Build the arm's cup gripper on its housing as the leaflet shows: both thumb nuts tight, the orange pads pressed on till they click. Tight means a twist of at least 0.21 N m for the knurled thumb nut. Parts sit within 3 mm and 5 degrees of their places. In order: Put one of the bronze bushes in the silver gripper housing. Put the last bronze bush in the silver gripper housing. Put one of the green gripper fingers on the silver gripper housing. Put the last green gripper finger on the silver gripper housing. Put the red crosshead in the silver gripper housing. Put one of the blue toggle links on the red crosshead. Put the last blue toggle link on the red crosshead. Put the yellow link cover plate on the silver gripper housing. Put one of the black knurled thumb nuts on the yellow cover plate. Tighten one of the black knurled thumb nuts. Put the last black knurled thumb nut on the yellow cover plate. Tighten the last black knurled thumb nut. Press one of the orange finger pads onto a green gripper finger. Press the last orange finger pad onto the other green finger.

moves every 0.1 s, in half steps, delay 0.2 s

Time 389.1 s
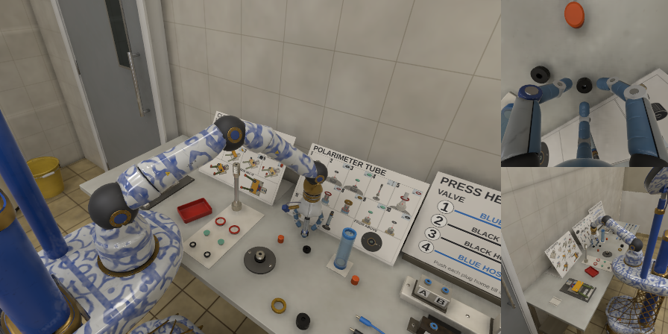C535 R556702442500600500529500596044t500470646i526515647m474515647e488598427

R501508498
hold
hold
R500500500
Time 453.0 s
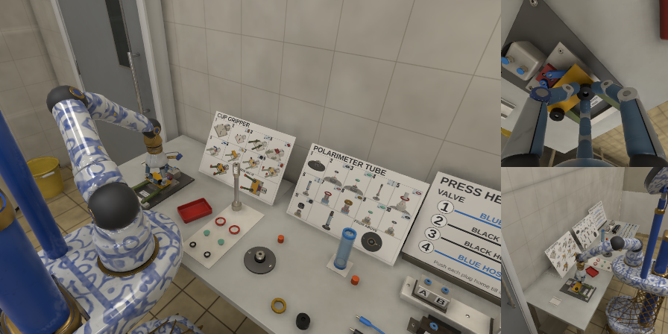C535 R408694501500600501462501408022t500483645i516511646m484511646e376584443

R502498501501490498500t500499500i501500500m499500500
R502498501501476498500t500499500i501500500m499501500
R502500501500440500500t500498500i502500500m499501500
R502500501500406500500t500498500i502500500m499501500
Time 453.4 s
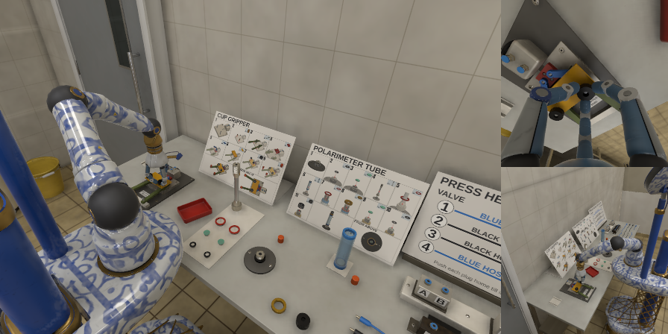C535 R408694501500600501466501406024t500483646i517512646m482512647e376584443

R502500501500390500500t500494500i504501500m497503500
R501500498500386500500t500494500m497503499
R500498500501386498500t500495500i503501500m497502499
R500498500499388497500t500497501m499500500e528484504
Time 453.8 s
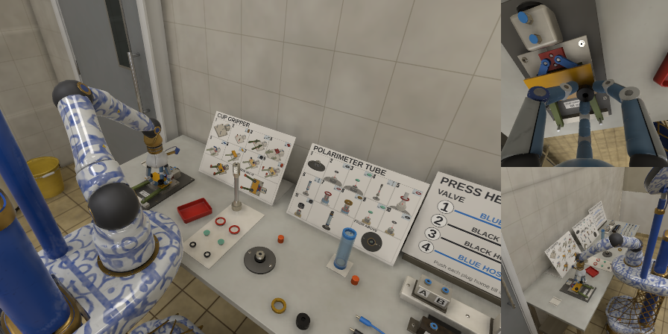C535 R409694501500600501525501403030t500479646i519512646m479513647e381580444

R500500500498388499500i501500500
R500500500500386500500i501500500
R501500498500386500500m500499500
R501498498500388500500
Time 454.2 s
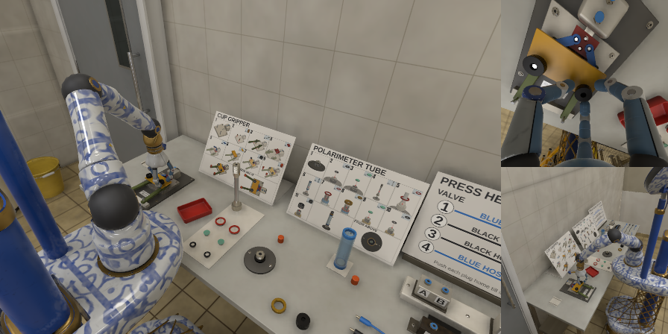C535 R409694501500600501589500455037t500474647i522513647m477514646e388576445

R500500500500388500500
R500500500498388499500e532490505
R500500500498388499500
R498500499500386500500
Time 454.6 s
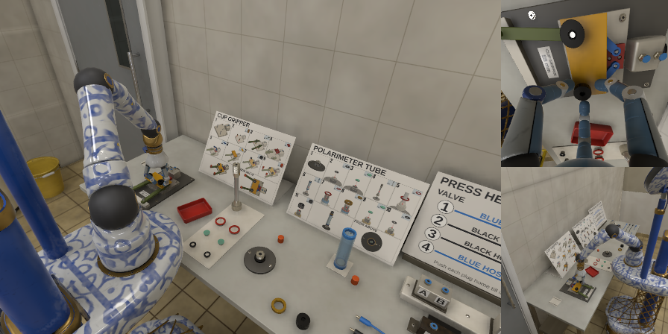C535 R409694501500600501593499537037t500474647i523513647m477513647e397572446

R500500500500386500500
R500498500500388500500
R500500500498388499500
R501500498498388499500
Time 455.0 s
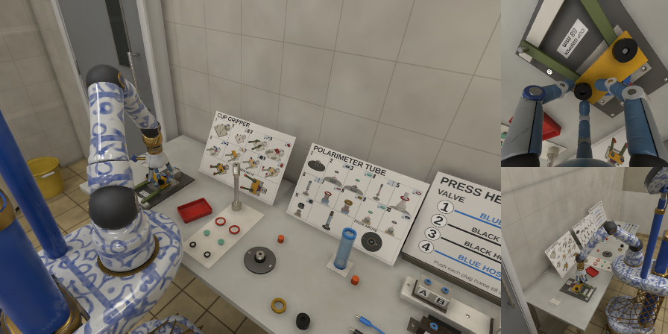C535 R409694501500600501534499594037t500474647i523513647m477513647e405570447

R501500498500388500500e533498503
R500500500500388500500
R500500500500388500500
R500500500498386499500
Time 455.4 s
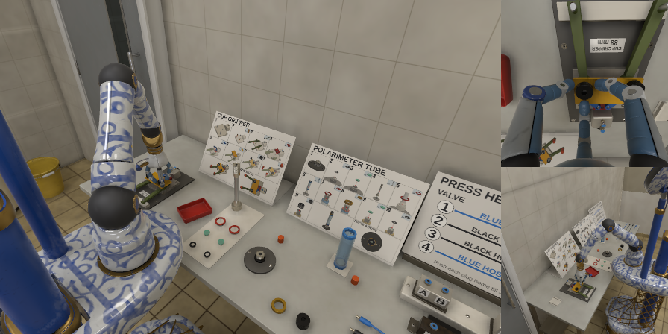C535 R409694501500600501443499582037t500474647i523513647m477513647e415570448

R499498497498386499500
R498498499500388500500
R500500500500388500500
R500502500500388500500
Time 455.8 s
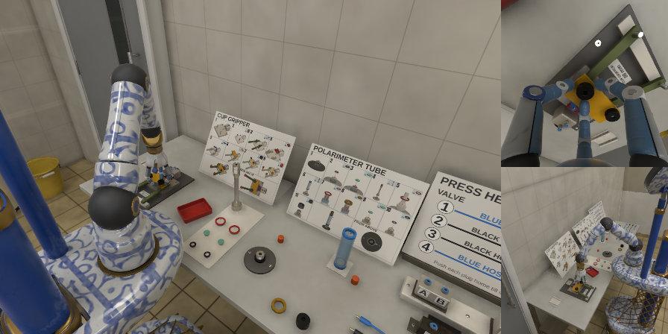C535 R409694501500600501401500512037t500474647i523513647m477513647e423570449

R500500500500388500500
R501498498500388500500e535508502
R501500498500388500500
R500500500500386500500
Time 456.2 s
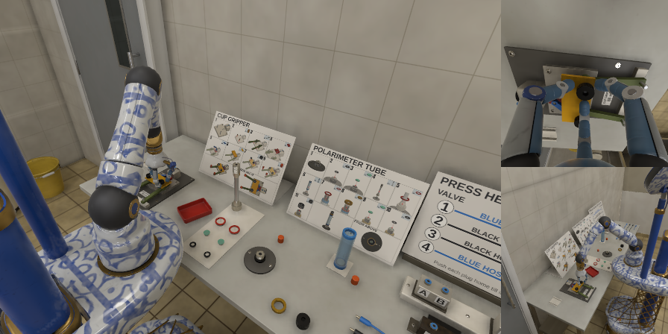C535 R409694501500600501418501442037t500474647i523513647m477513647e430572450

R500500500500386500500
R501500498500390500500
R500500500499406502500
R498500499499428502500
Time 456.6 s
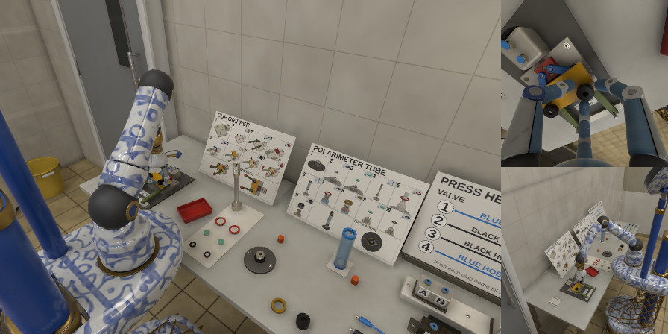C535 R409694501501600501489501401037t500474647i523513647m477513647e438575450

R500500500502460501500
hold
R500500500500498500500
hold
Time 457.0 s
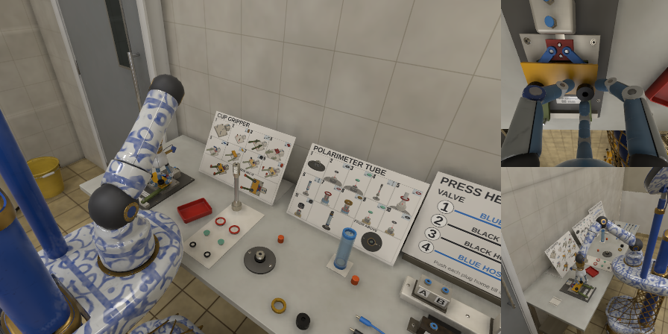C535 R409694501500600501542501409037t500474647i523513647m477513647e443577451

hold
hold
R500498500500502500500t500506500i496497500m504498500
hold
R500500500500502500500t500506500i496497500m504498500
